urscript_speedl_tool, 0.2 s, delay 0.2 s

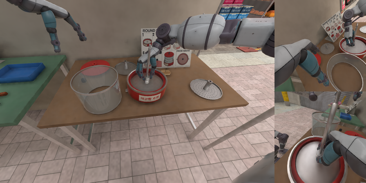R 61 386 494, 8 93 -36, -98 1 -18, 23, tips 21 37 153, 34 80 155, 9 80 154. L -299 175 473, 16 98 -8, -39 -1 -92, 119, tips 21 14 152, 30 -130 154, 6 -130 154. Base. Camera 489, 0 73 69, 100 0 0

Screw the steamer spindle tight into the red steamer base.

speedl(in_tool([0.002, -0.004, 0.003, -0.44, 0.00, 1.22]), a=5) # right
rq_move(237) # right
set_thumb([0.000, 0.007, 0.000]) # right
set_index([0.000, 0.000, 0.000]) # right
set_middle([0.000, 0.000, 0.000]) # right
speedl(in_tool([0.000, 0.000, 0.000, 0.00, 0.00, 0.00]), a=5) # left
rq_move(0) # left
set_thumb([0.000, 0.000, 0.000]) # left
set_index([0.000, 0.000, 0.000]) # left
set_middle([0.000, 0.000, 0.000]) # left
set_base([0.000, 0.000, 0.00])
